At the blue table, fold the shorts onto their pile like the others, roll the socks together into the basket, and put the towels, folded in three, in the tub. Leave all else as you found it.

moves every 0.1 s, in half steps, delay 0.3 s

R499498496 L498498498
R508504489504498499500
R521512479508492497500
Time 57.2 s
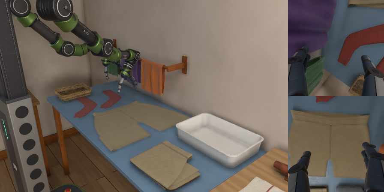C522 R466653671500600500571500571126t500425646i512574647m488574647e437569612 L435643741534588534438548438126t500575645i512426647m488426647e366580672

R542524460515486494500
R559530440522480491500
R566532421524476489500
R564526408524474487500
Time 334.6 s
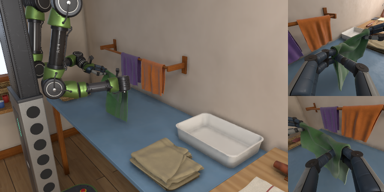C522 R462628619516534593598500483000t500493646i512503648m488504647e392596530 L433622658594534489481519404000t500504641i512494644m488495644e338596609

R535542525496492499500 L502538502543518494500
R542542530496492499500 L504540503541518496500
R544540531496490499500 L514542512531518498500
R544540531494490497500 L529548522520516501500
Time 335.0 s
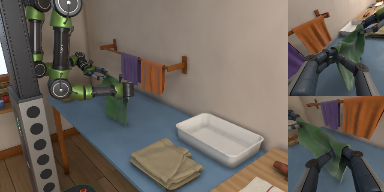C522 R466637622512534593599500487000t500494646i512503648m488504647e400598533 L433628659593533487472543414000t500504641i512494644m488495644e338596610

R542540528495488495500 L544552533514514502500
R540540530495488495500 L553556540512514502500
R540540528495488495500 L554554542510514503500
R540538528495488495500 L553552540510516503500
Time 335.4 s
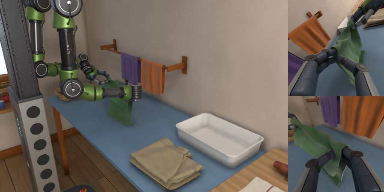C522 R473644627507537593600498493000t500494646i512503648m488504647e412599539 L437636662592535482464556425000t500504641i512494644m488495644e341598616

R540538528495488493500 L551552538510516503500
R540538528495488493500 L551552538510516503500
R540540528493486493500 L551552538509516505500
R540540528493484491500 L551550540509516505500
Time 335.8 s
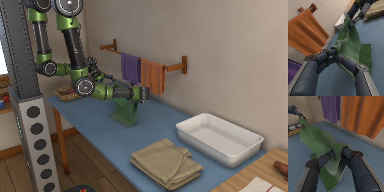C522 R480652632501539592600495501000t500494646i512503648m488504647e425599545 L447646669590537476457559432000t500504641i512494644m488495644e350599629

R540540528493484491500 L551552540512518504500
R540540528496484489500 L551550538514520504500
R537538526496484489500 L547548535514520502500
R533532523495484491500 L542544532514518502500
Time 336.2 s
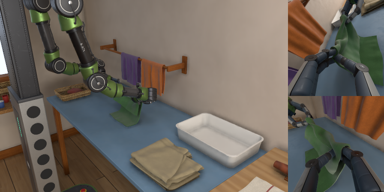C522 R487659637495542591599491510000t500494646i512503648m488504647e439595552 L456655675586541469449562440000t500504641i512494644m488495644e362598641

R526526518495488493500 L533536525510514501500
R518518513495490495500 L525526520508512501500
R509510505497494495500
hold
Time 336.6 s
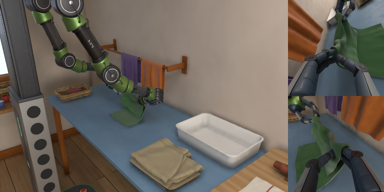C522 R494665642489544589597486519000t500494646i512503648m488504647e455588561 L464664681582544462442565451000t500504641i512494644m488495644e373593653

hold
L498498498
L498498498502500500500
R498498500
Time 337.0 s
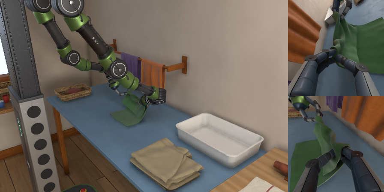C522 R495667643487545588596484522000t500494646i512503648m488504647e460585564 L466665683580545461441566454000t500504641i512494644m488495644e377592656

hold
hold
hold
hold
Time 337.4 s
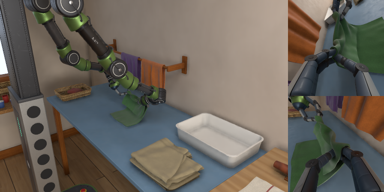C522 R495667643487546588596484522000t500494646i512503648m488504647e460585565 L466665683580545461441566455000t500504641i512494644m488495644e377592656

R496496497
R494496497 L496498497
hold
R496496497
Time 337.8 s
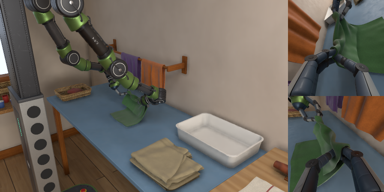C522 R495667643487546588596484522000t500494646i512503648m488504647e460585565 L466665683580545461441566455000t500504641i512494644m488495644e377592656

hold
hold
hold
hold
hold
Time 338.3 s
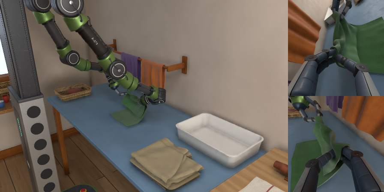C522 R495667643487546588596484522000t500494646i512503648m488504647e459585564 L466665683580545461441566455000t500504641i512494644m488495644e377592656

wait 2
R496498497
R493498495 L495498495 B502500500
R489498490 L489498492 B505500500
R484498486 L484498488 B509500500
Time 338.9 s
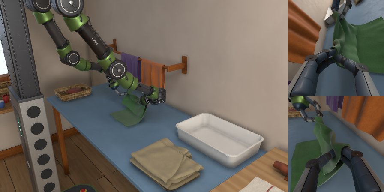C522 R495667643487546588596484522000t500494646i512503648m488504647e459585564 L466665683580545461441566455000t500504641i512494644m488495644e377592656

R480498483 L480500485 B511500500
R476498482 L477500480 B513500501
R473500480 L473498480 B514500501
R469498477 L469498475 B515500501
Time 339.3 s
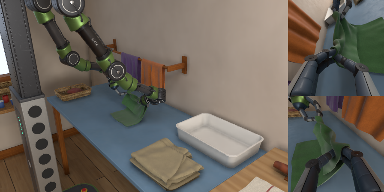C522 R495667643487546588596484522000t500494646i512503648m488504647e458588563 L466665683580545461441566455000t500504641i512494644m488495644e377593656

R467498475 L469498477 B516500500
R469498475 L471498476i500516492 B515500500
R471498478 L473498478 B514500500
R475498480 L477500480 B512500501
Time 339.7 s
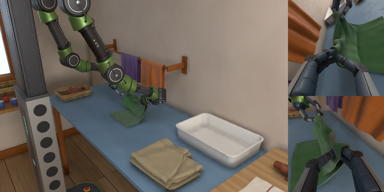C522 R495667643487546588596484522000t500494646i512503648m488504647e455592563 L466665683580545461441566455000t500504641i512494644m488495644e377595654

R478498483 L478500483 B511500501
R484498488 L482498487 B508500500
R487498490 L487498490 B505500500
hold
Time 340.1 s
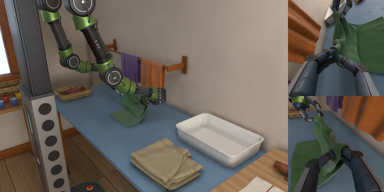C522 R495667643487546588596484522000t500494646i512503648m488504647e453595562 L466665683580545461441566454000t500504641i512494644m488495644e377597653

hold
hold
hold
hold
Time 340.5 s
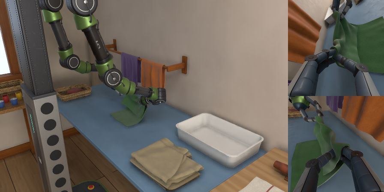C522 R495667643487546588596484522000t500494646i512503648m488504647e452595562 L466665683580545461441566454000t500504641i512494644m488495644e376597653

hold
R502500500501494494500 L502500500502506498500
R504502501504488488500 L504502503507510495500
R508502503507480481500 L505504505511518492500
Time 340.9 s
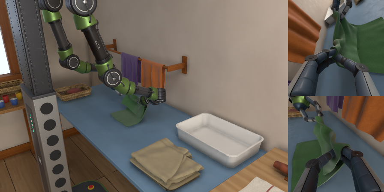C522 R495667643487546588596484522000t500494646i512503648m488504647e453595562 L466665683580545461441566454000t500504641i512494644m488495644e377597653

R510504503508474475500 L507506505516522490500
R510506503508470471500 L507508505518526488500
R510506503508470471500 L507508505518526488500
R506506501508470471500 L505508505518526488500
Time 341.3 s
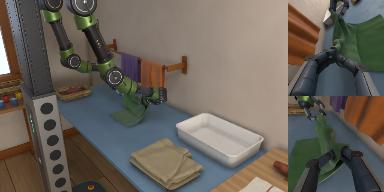C522 R496667643483544588592475531000t500494645i512503648m488504647e456594564 L467666683579544457440571463000t500504641i512494644m488495644e379596655

R506506501508470471500 L502508502518526488500
R502506498509470469500 L500508502518526486500
R500506498511470469500 L498508500516526486500
R498506498513470469500 L498508500516526486500
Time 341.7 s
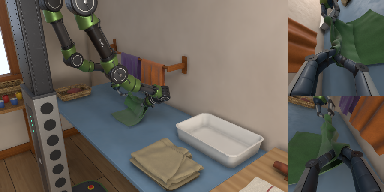C522 R497669644474543586579458544000t500494645i512503648m488504647e461592567 L468668684574544449441578481000t500504641i512495644m488495644e382595658

R498506498512470471500 L498510500516524486500
R498506498512472473500 L496510499516522484500
R499506496509474477500 L494510497514520486500
R497504495509480481500 L494506497512518490500
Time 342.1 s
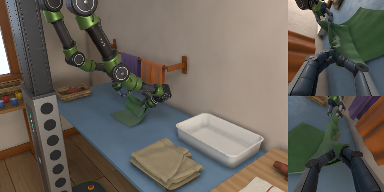C522 R497670644467542584561442554000t500494645i512503648m488504647e463591569 L468670684569543442446584498000t500504641i512495644m488495644e384594660

R497502495506484485500 L496504497509514491500
hold
hold
hold
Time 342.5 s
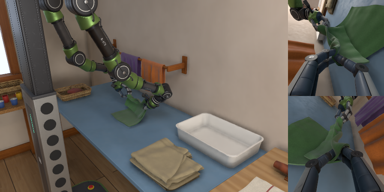C522 R497671643461542582546432557000t500494645i512503648m488504647e464590570 L467671684566542438453588509000t500503640i512495644m488495644e385594661

R498500500500500498500
hold
hold
hold
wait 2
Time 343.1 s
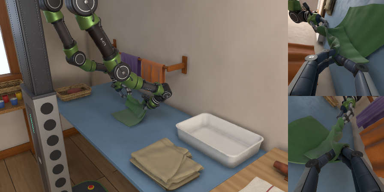C522 R497671643460543581543431558000t500494645i512503648m488504647e463590570 L467671684565542437454588511000t500503640i512495644m488495644e385594661

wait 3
R500496500499506506500
R502496500498512512500 L498500500498498502500
R504494501497520520500 L500500500495498503500
R506494503497524524500 L502500500495498505500
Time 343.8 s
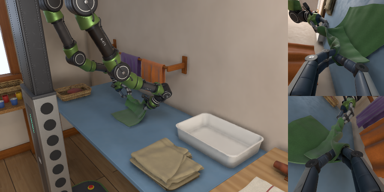C522 R497671643461542581544431557000t500494645i512503648m488504647e463590570 L467671684565542437454588511000t500503640i512495644m488495644e385594661

R506494503494528527500 L502498500495498505500
R507492505494528529500 L500500500493496505500
R507492505494530529500 L500500500493496503500
R507492505496530530500 L502500500493496503500
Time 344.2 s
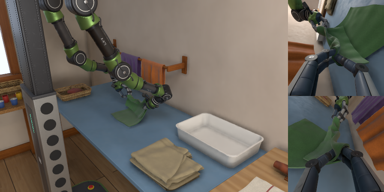C522 R498671644466540585560439552000t500494645i512503648m488504647e465590570 L468672684565542437451587508000t500503640i512495644m488495644e386593662

R506492503496530530500 L502500500495496505500
R506492503495530532500 L502498500495496505500
R506492503493530531500 L502498500493496505500
R505494505494528529500 L500500498493498505500
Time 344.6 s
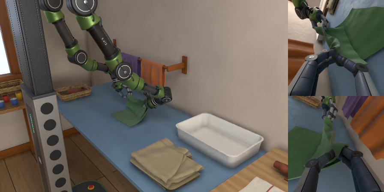C522 R500670645475537589578453541000t500494645i512503648m488504647e466589570 L468672684566541437449586503000t500503640i512495644m488495644e388593664

R505494505496528528500 L500500500493498503500
R505492505496524526500 L500500500495498503500
R504494503497520520500 L500498500495498503500
R502494502498516516500 L500498498
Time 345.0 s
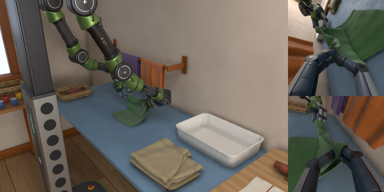C522 R502669646484537591591470528000t500494645i512503648m488504647e466590569 L469672684566541437446584499000t500503640i512495644m488495644e389592666

L500498498498498502500
hold
hold
hold
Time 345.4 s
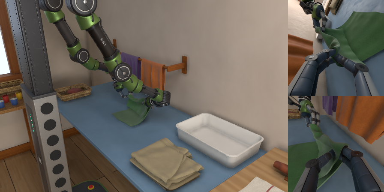C522 R503668647490537592596480519000t500494645i512503648m488504647e465590568 L469672685566541436445583497000t500503640i512495644m488495644e390591667

hold
hold
R500498500
hold
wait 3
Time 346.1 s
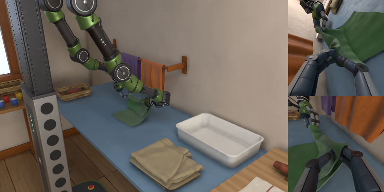C522 R503668647490537592596481518000t500494645i512503648m488504647e465590568 L469672685566541437445583496000t500504640i512495644m488495644e390591667

hold
R486496488497496495500 L487496490504502499500
R473494476495490491500 L479494481508506499500
R457492461492482485500 L464492467512510500500
R446492452491476478500 L457492459514512498500
R441498447492472475500 L452500455517514494500
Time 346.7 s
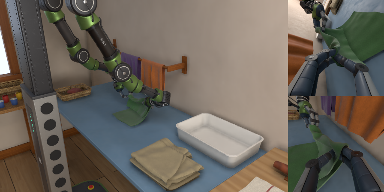C522 R502668646489538592596480520000t500494645i512503648m488504647e462592566 L468672684566541437445584497000t500503640i512495644m488495644e388592664

R441504447494472475500 L452508455517514492500
R443516449496472475500 L454520457518514490500
R442528451498474475500 L455528459518514490500
R444536452499474476500 L457534461518514490500
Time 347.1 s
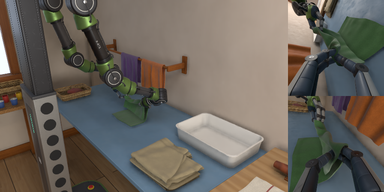C522 R493668638482545588589469534000t500494645i512503648m488504647e450596560 L461672677562546436447584509000t500503640i512495644m488495644e379597654

R446542454499474476500 L459536464516514490500
R450546456501474476500 L460540466516514490500
R453550461501476478500 L462544466516512490500
R459552466503478480500 L468546471513512492500
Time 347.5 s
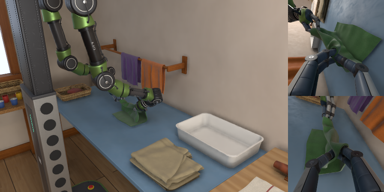C522 R483673630475549584577458548000t500494645i512503648m488504647e441598556 L454677671559549436453585522000t500503640i512495644m488495644e372599647

R464550470501480482500 L471544476511510494500
R473544476500484484500 L478538483509508495500
R480534483500488488500 L484530486509506495500
R487520490 L491518493t500483490
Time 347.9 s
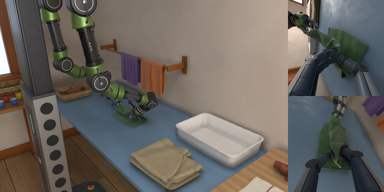C522 R475681623470551580563448557000t500494645i512503648m488504647e438599554 L448684665557552436459585533000t500503640i512495644m488495644e368599643

R493508495501496496500
hold
R498500498 L498498500
hold
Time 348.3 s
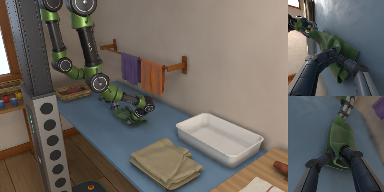C522 R472687621468553579556444561000t500494645i512503648m488504647e437599554 L445689663556553436463585538000t500503640i512495644m488495644e367599642

hold
R500502500503496494500 L498502500
R500506500505490491500 L496504501500502500500
R502510498508482485500 L495508503500504498500
R502514498509476479500 L495510503502506498500
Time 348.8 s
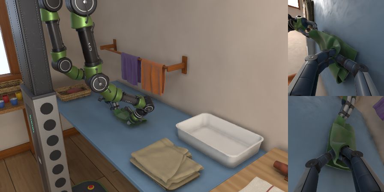C522 R472687620468553578555443561000t500494645i512503648m488504647e437599554 L445689663556553436463585538000t500503640i512495644m488495644e367599642

R504516501509472477500 L495514503502506498500
R502516500512470475500 L495514503502506498500
R504514501511472477500 L493512503502506498500
R500514498509476479500 L493510503502506498500
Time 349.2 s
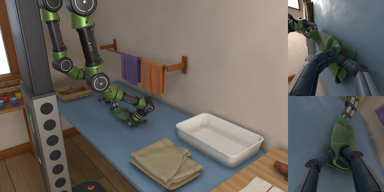C522 R472689620464553577543436564000t500494645i512503648m488504647e438599555 L445691664554553435464585539000t500503640i512495644m488495644e368599644

R500512498507480483500 L495508503502504498500
R500508498506486487500 L495506503
L498504502500502498500
hold
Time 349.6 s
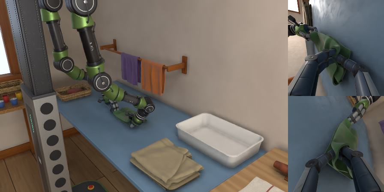C522 R473692620459553574524428565000t500494645i512503648m488504647e440598556 L444693664553553434466585541000t500503640i512495644m488495644e370599645

R500500500500498498500 Lt500483490
hold
hold
Li500516492m500517491
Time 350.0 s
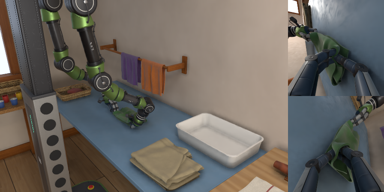C522 R473693620458553574518425564000t500494645i512503648m488504646e440598556 L444694665552553433467585542000t500503640i512495644m488495644e370599646

R498498498
Rt500526484i500478487m500480489 Lt500485492i500514493m500515493
R498496498t500512492i500491493m500492494 L498498500t500496498i500505497m500506497
R500494498t500496499i500506498m500505499 L498496500t500508503i500495501m500495501
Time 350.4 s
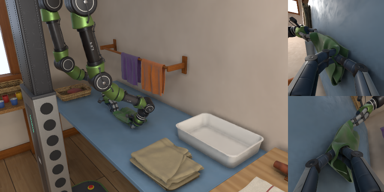C522 R473693621457553573517425564000t500494645i512503648m488504646e440598556 L444694665552553434467585542000t500503641i512495644m488494644e370599645

R501492496t500490500i500511499m500510500 L496494501t500513505i500491503m500492502
R505494491t500489501i500511499m500511501 L493494505t500514505i500491502m500491502
R508496485t500491501i500509500m500509501 L489496508t500512504m500493501
R516498476t500497500i500503500m500503500 L486498514t500509502i500498500m500497500
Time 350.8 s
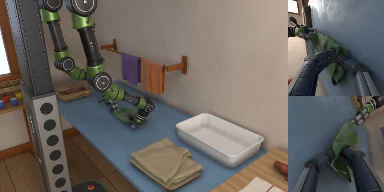C522 R473692620457553573517425564000t500491644i512508646m488508646e440598556 L444693665552553433467585542000t500508643i512490645m488490646e370599645

R521498469 L483500522
R526498461t500503499i500498499m500497499 L478498527m500501500
R531496456t500507497i500495498m500494498 L475498531
R526490461498504500500t500505498i500497499m500496499 L476492527500496502500t500515500i500492500m500492500
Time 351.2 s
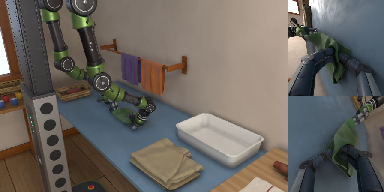C522 R476692617457553573517425564015t500483645i512515646m488516646e440598556 L442693667552553433468585542014t500516646i512485647m488485646e370599646

R516482472494508499500t500493501i500507501m500507501 L481484517499488506500t500525499i500483500m500483500
R505470482490516499500t500480503i500518502m500519502 L482472510500478512500t500529498i500482500m500482500
R498460486486522498500t500478502i500521501m500522501 L483462504500468516500t500527498
R494454485484526498500t500484501 L484458502499462518500t500522499
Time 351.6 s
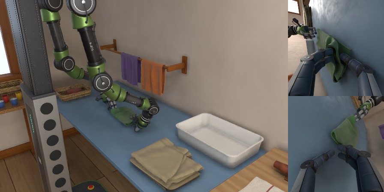C522 R481691610459554574518426565008t500487643i512513645m488512645e441598554 L439691672554553434466585541027t500524645i512479647m488479647e369599646

R494456487484528498500i500508500 L484458498497458520500
R493464491482528497500m500503500 L488466496497458520500t500505500
R495476495482528497500 L491476495497458520500t500491502
R494486497482528497500 L493486493497458520500t500486502
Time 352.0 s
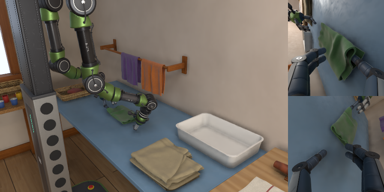C522 R481684608470561573527431568050t500466646i512533646m488533647e430599550 L436685673560559446450580532066t500550644i512467647m488467647e363599638

R492494499484530498500 L496492489497458520500t500486502
R490496503484530498500 L498496488499458520500
R487498504484530498500 L498498484499458520500
R487498508482528497500 L501498482499458520500t500498500
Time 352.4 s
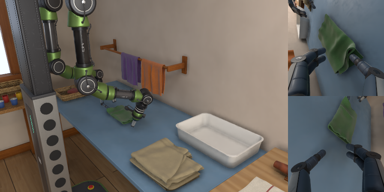C522 R480681607484569570537439569051t500465646i512534647m488534647e423599547 L435682672564566461434574515056t500540646i512466647m488466647e358599632

R484500510482528497500 L503498478497458520500
R484500514482528497500 L508498475497458520500
R484500516482530497500 L510498471497458520500
R481500519482530497500 L513500469497458520500
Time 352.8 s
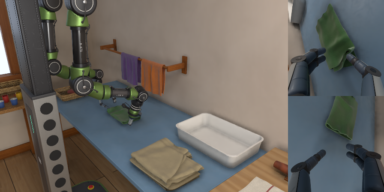C522 R478681608497577564549445568052t500465646i512534647m488534647e419599544 L435682670564574477424565497052t500535646i512466647m488466647e353598630

R481500521484528498500 L515498468499458520500
R478502523484528498500 L517500464497458520500
R476502525484528498500 L520500462497458520500
R476502529484528498500 L522500461497460518500
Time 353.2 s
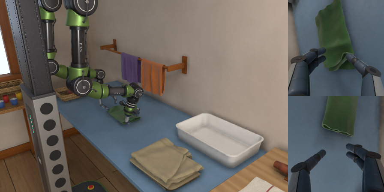C522 R476681612509583555560452564052t500465646i512534647m488534647e418598541 L437682665558581492420555476052t500535646i512466647m488466647e351598631

R476502529484526498500 L522500461497462518500
R480504525486522498500 L517500464498468516500
R483504522490518499500 L514500472498474512500
R488502514494512499500 L509500481499484508500
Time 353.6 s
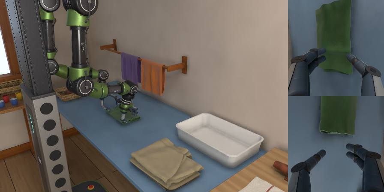C522 R472682616518588544569457558052t500465646i512534647m488534647e420598540 L441682659549587504423545456052t500535646i512466647m488466647e351598634

L504500488499492504500
hold
hold
hold
